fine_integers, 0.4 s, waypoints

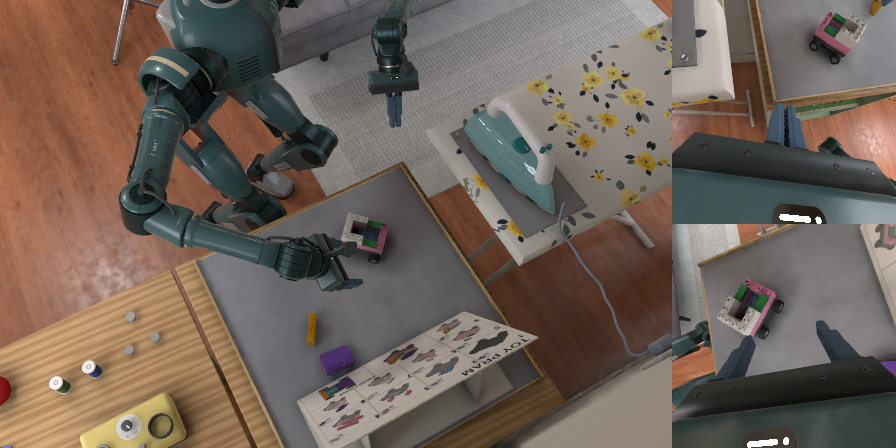R 547 -330 117, 28 52 -81, 83 -55 -7, 86. L 465 39 129, 42 -53 -74, -79 -62 -1, 3. Base. Camera 779 -800 1391, -21 38 -90, 86 51 1
54668,-32992,11739,-23895,-12451,-7262,8564,46548,3872,12910,23966,-11727,9406,300,0,0,0

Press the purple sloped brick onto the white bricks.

56409,-36390,11247,-26235,-8960,-7703,8564,45420,7174,12870,24341,-11628,9165,650,-8,1,0
